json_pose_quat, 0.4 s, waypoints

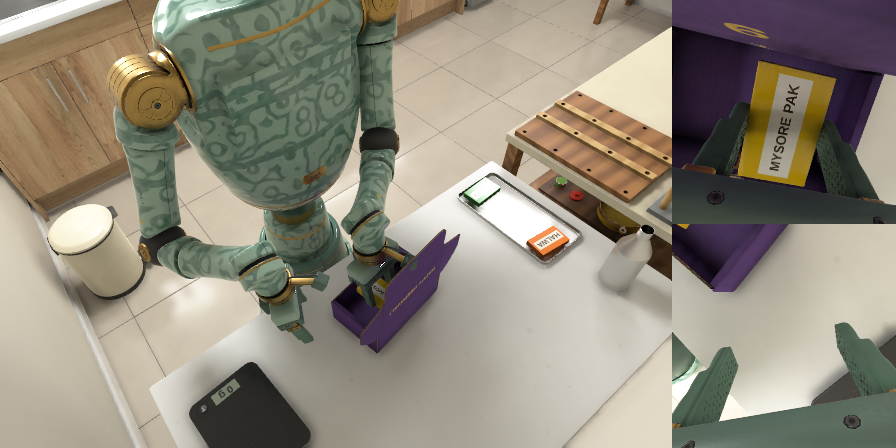R 360 -192 157, 10 22 -97, 90 -44 0, 80. L 388 -15 110, 17 3 -98, 17 -99 0, 54. Base. Camera 801 -361 1001, -54 33 -77, 59 80 -7
{"right": {"position": [0.360, -0.192, 0.157], "rotation": [0.067, -0.841, -0.526, -0.103], "gripper": 0.080}, "left": {"position": [0.388, -0.015, 0.110], "rotation": [0.009, -0.993, -0.083, -0.087], "gripper": 0.054}, "base": [0.000, 0.000, 0.000]}

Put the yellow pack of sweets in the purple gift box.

{"left": {"position": [0.388, -0.017, 0.054], "rotation": [0.008, -0.993, -0.083, -0.086], "gripper": 0.052}, "base": [0.000, 0.000, -0.001]}
